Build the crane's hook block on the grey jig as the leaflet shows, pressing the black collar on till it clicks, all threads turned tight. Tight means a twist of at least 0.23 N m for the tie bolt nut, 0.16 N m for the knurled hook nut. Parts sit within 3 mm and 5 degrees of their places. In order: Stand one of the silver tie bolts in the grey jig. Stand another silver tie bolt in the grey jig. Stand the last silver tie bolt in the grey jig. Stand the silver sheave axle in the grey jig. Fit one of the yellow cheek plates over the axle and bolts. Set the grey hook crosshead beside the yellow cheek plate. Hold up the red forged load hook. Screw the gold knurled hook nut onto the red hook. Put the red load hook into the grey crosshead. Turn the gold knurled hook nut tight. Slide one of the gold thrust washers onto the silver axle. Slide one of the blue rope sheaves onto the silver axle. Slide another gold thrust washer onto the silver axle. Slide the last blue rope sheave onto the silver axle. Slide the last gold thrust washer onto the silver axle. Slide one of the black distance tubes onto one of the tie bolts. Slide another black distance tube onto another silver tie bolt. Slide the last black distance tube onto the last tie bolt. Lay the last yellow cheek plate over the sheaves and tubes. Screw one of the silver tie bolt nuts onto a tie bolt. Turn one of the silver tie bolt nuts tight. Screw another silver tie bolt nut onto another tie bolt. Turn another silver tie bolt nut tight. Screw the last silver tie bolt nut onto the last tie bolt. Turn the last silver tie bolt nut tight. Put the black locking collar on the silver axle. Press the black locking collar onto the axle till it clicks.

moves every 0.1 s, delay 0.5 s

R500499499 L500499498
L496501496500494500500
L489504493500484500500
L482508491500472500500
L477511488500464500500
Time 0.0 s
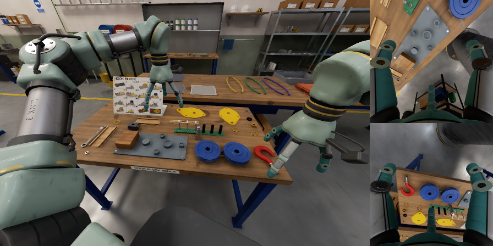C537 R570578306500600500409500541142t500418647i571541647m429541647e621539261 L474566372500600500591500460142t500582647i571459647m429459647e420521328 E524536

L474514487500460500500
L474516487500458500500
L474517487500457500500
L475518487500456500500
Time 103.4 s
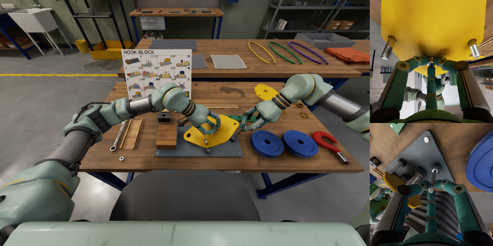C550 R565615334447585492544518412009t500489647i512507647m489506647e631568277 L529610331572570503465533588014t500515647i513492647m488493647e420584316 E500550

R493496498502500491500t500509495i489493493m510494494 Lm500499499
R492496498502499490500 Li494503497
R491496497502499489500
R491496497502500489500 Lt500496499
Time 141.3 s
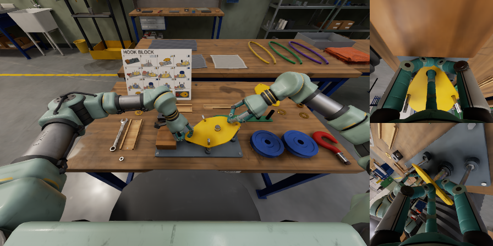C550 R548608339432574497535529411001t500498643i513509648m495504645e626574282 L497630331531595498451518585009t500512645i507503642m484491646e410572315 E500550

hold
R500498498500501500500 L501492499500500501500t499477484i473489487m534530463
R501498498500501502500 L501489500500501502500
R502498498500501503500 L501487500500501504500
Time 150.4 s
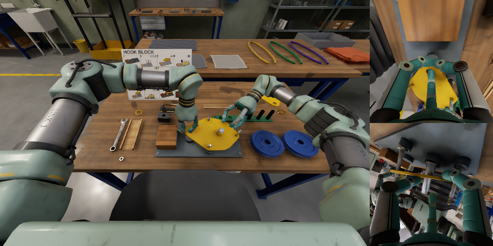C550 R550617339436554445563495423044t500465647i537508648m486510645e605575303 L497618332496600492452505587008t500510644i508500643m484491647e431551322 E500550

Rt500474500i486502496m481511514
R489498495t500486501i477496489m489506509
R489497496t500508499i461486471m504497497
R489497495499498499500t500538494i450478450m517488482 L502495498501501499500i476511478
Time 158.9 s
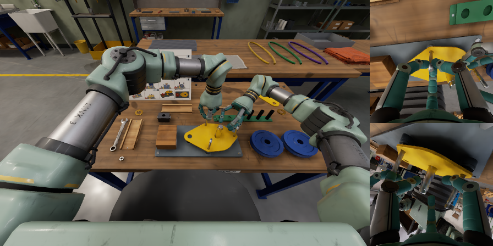C550 R547617340438554443566498425050t500467646i529516647m471517647e603576306 L524614349500600500591500540004t500509645i506491644m490499644e460543321 E500550

hold
L499495499t499486492i489519488m516501491
Lt499485491i487514489m502508498
Lt500493497i489498496m495509501
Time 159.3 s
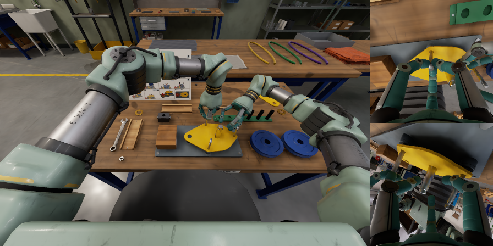C550 R547617340438554443566498425050t500467646i529516647m471517647e603576305 L524613349500600500591500540003t500509646i507492644m491499644e460543321 E500550

Lt500497499i494495500m491506504
Lt500509502i505491503m484497506
Lt500511502i508492503m484497505
Li507492502m487496503
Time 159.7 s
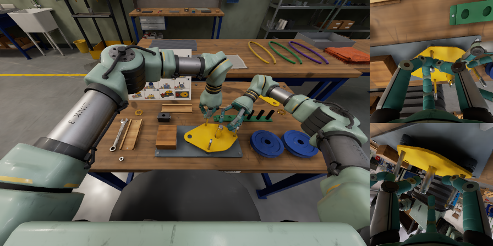C550 R547617339438554443566498425050t500467646i529516647m471517647e603575305 L524612349500600500591500541003t500508645i509503643m506491639e460542320 E500550

Lm490499502
L499499498m492500501
hold
hold
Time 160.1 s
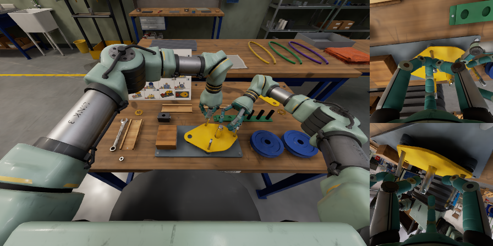C550 R547617339438554443566498425050t500467646i529516647m471517647e603576305 L524612349500600500591500541002t500509645i510498645m496494644e460542320 E500550

Lm502500500
hold
Lm503500500
hold
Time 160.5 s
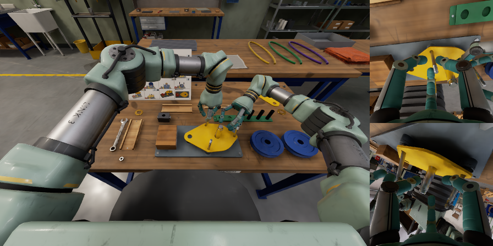C550 R547617339438554443566498425050t500467646i529516647m471517647e603576305 L524612349500600500591500541023t500519647i516491647m483490647e460542320 E500550

hold
L499499497
L499500496
L500500495
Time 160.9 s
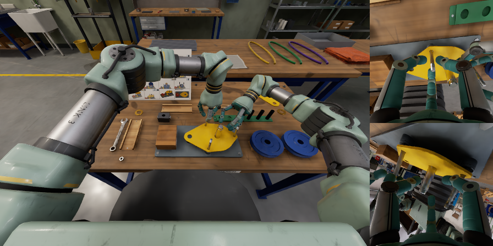C550 R547617339438554443566498425050t500467646i529516647m471517647e603576305 L524612349500600500591500541023t500519647i517491647m482490647e460542320 E500550

L500501495
L500500496
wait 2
Lt500495500i496502500m505503500
Lt500494500
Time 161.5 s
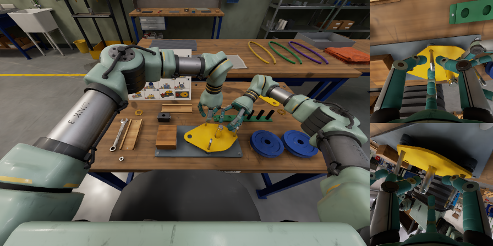C550 R547617339438554443566498425050t500467646i529516647m471517647e603576305 L524612348500600500591500541022t500519647i517491647m483490647e460542320 E500550

Lt500494500i495502500m506503499
Lt500496500i495503500m505503499
Lt500497499i497502499m504502498
Lt500494497i493504496m508505496
Lt500493496i492505495m509505495
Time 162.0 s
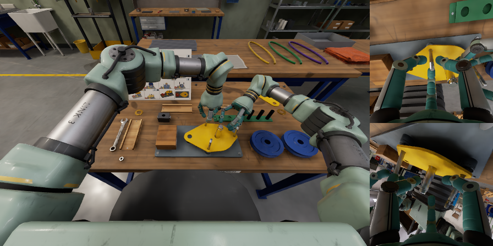C550 R547617339438554443566498425050t500467646i529516647m471517647e603576305 L525613348500600500591500541021t500518647i516491647m484491647e460542320 E500550

Lm508505496
Li493504496
hold
hold
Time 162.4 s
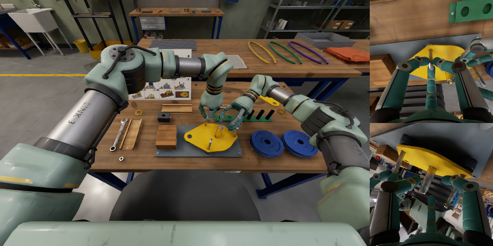C550 R547617339438554443566498425050t500467646i529516647m471517647e603576305 L525613348500600500591500541008t500512647i511494647m490494647e460542320 E500550

hold
L498497500
L497496501500497500500
L497496501500481500500
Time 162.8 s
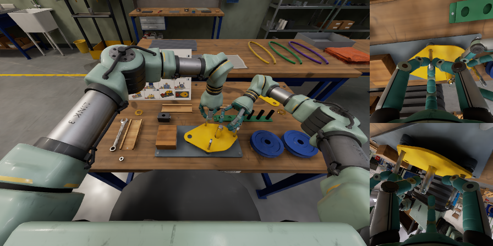C550 R547617339438554443566498425050t500467646i529516647m471517647e603576305 L525613347500600500591500541006t500510646i510494646m491495646e460542320 E500550

L497496500500463500500
L498496499500449500500e500509501
L498497499500442500500
L498497499500442500500
L498497499500445500500
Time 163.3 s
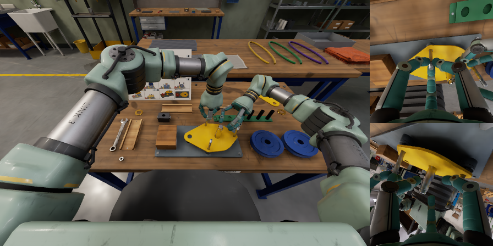C550 R547617339438554443566498425050t500467646i529516647m471517647e603576305 L524613348500600500591500541006t500510646i510494646m491495646e460542320 E500550

L499498498500461500500i492501497m506507496
L499498498500477500500
Lt500495498i492500497m506508496
hold
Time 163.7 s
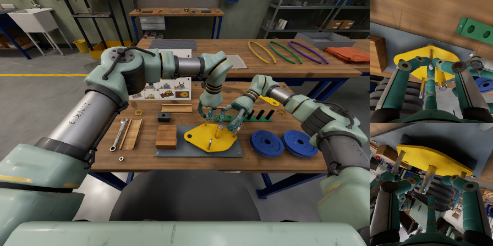C550 R547617339438554443566498425050t500467646i529516647m471517647e603575305 L524612348500600500564500576006t500510646i511495646m492494646e459544321 E500550

Lm506509495
hold
L499498499500490500500
L499498499500472500500t500494497i494500497m506510494
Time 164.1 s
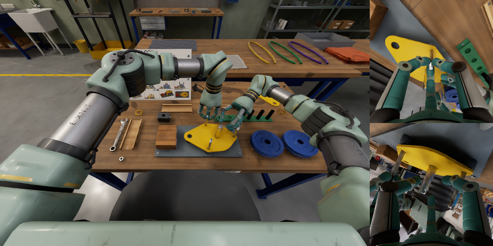C550 R547617339438554443566498425050t500467646i529516647m471517647e603575305 L524612348500600500521500598005t500510646i510496646m492493646e459545321 E500550

L499498499500455500500
L498499499501446500500
L498499499501453500500
L498500498500469500500
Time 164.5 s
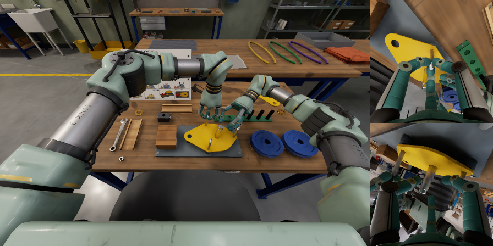C550 R547617339438554443566498425050t500467646i529516647m471517647e603575305 L524612348500600500519500598005t500511646i509495646m491493647e459545321 E500550

L498502498i492502497m507504496
L499503498500494500500
L499503498t500497499m509500497
hold
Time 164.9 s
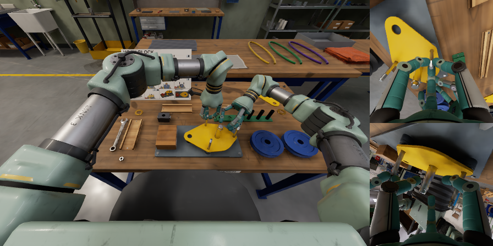C550 R547617339438554443566498425050t500467646i529516647m471517647e603575305 L524612348500600500475500597005t500510646i510494646m491496646e459546321 E500550

Li493504496m510499496
Lm511498496
hold
Li493504497
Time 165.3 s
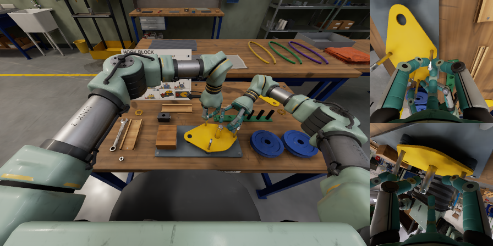C550 R547617339438554443566498425050t500467646i529516647m471517647e603576305 L524612348500600500456500590004t500508645i510493646m490500645e459547321 E500550

R499498500501499500500 Lm511497497
R502499508504498500500 L498500498t500498499m511497496
R505502517508495501500 L498498498i492505496
R504509522511493502500 Lt500499499
R501516522513492503500
R497521515512492503500
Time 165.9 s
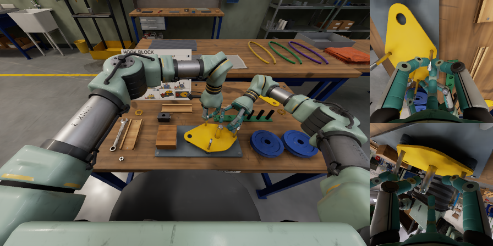C550 R547617339438554443566498425050t500467646i529516647m471517647e603576305 L524613348500600500455500589004t500508645i510493646m490499645e459547321 E500550

R495523508511494503500 L499498498t500499500m510497497
R495521501507496502500 Li491505495
R496518497504498501500 Lt501500500i492504495m508497497
R497511496 Lt500501500i493503496m507497498
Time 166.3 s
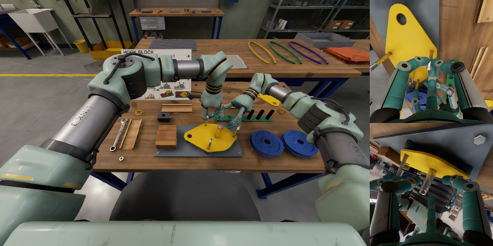C550 R548618344439557444569503428050t500467646i529516647m471517647e599574308 L524612348500600500455500589004t500508645i512494647m491498645e459547321 E500550

R497505496 Li492504496
R494500494 Lt500498499i494503497m505501498
R491499491 Lt500499500i495502498m504500499
R489498488 Li495503498
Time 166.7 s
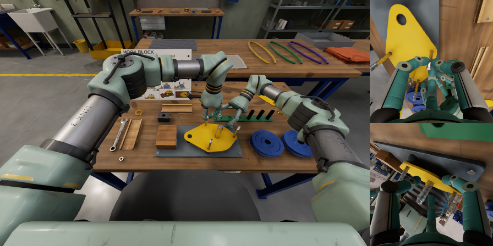C550 R548625348441561447574514434050t500467646i529516647m471517647e594575310 L524612348500600500456500590004t500508645i512494647m491497645e459547321 E500550

R488498487 Lm504499499
R490496489 Lt500499499m505500498
R493494493 Lt500498499i494503497m506500498
R496492496
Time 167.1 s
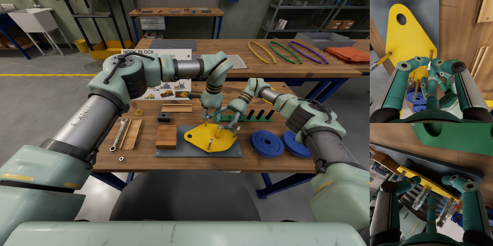C550 R547628347442562447575515435050t500467646i529516647m471517647e594577310 L524612348500600500456500590005t500509645i512494646m491497645e459547321 E500550

R498491497
R498490498
R499490498i499500499
R499491498
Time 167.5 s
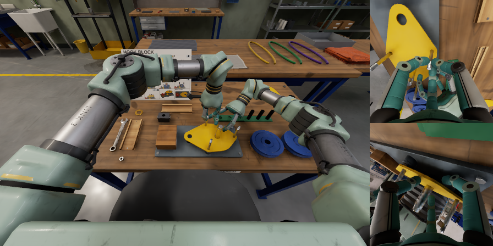C550 R544628344442562447575515435050t500467646i529516647m471517647e597578308 L524612348500600500456500590005t500509646i512494647m490498646e459547321 E500550

Ri496499498
hold
Ri494499498
R499497499
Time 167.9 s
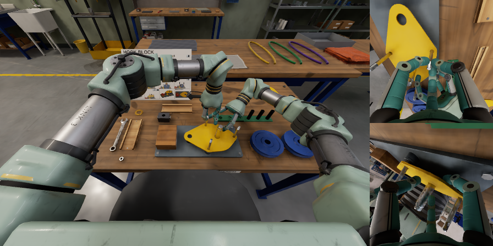C550 R543627344442562447575515435051t500467646i531517648m471517647e598578308 L524612348500600500456500590005t500508645i512494647m490498646e459547321 E500550

Ri492498498 Li493503496
R499496499 Lt500499500i497502499m503500499
Ri491498498 L499499499t500501500i500500501m501500500
R499494498i491497498 L499500499t500502500i501499500m499499500
R499493498i490497498 Lt500503500i502499499m497498500
Ri489497497 Lt500504500i503498499m496498500
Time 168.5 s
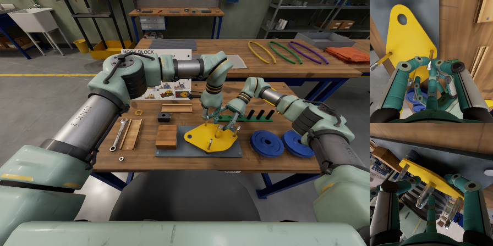C550 R543625344441561447574515435052t500467646i532518647m471517647e598577307 L524612348500600500456500590005t500508645i512494647m491498646e459547321 E500550

Lt500507500i505497499m494495500
Ri488497497 Lt500507500i503498500
Ri488496497 Lt500505501m497496501
Ri488496496 Lm499497501
Ri488496496 Lt500501501
Ri487496496
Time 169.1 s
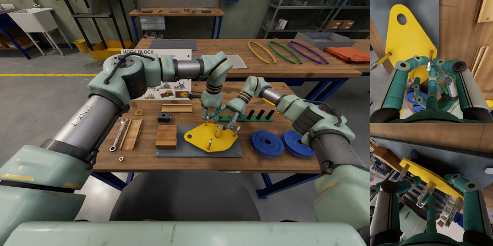C550 R543624343441561447574515435052t500467646i532518647m471517647e599577307 L524613348500600500456500590010t500511645i514493647m488497646e459547321 E500550

hold
hold
L497500494
Ri488496496 L496500489
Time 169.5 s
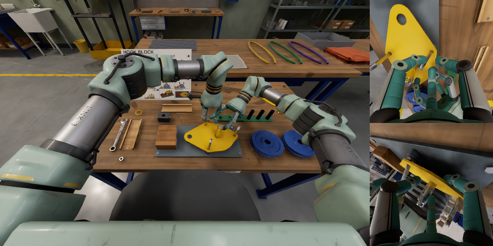C550 R543624343441561447574515435051t500467646i531517647m471517647e599577307 L524613348500600500456500590021t500518646i517491646m484492646e459547321 E500550

L497501487
L499500488
L500500489
L501500490
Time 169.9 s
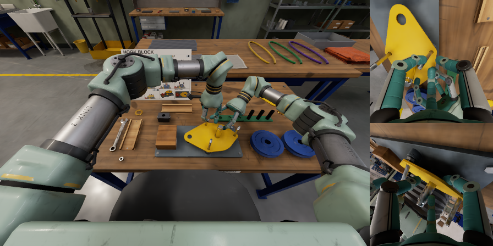C550 R543624343441562447574515435050t500467646i529517647m471517647e599577307 L524613348500600500456500590022t500519647i517491646m484491647e459547321 E500550

hold
Ri489496497
hold
Lt500496500i496502500m504502500
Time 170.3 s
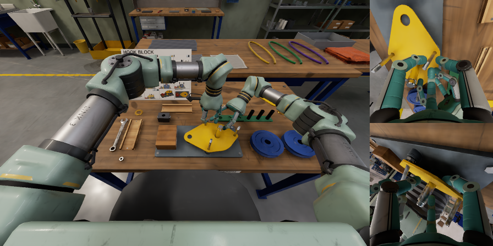C550 R543624343442562447574515435050t500467646i528517646m471517647e599577307 L524613345500600500456500590022t500519647i517491646m484491647e457547321 E500550

Lt500495500
Ri490496497 Lt500495500i496502500m505502500
Lt500495500i496502500m505503500
Li496502500
